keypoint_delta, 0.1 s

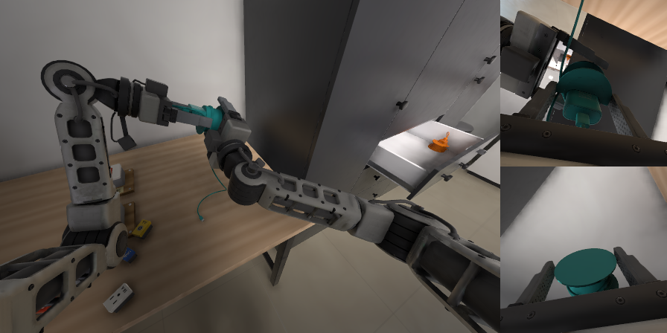R -86 203 400, -39 -12 91, -46 88 -8, 88. L -117 186 380, 79 46 40, -51 14 85, 78. Base. Head 6 42. Camera 625, 0 67 74, 100 0 0

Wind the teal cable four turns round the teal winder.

R500500500482535497519465503 L500499500505499491495502508 B500500500 E500500
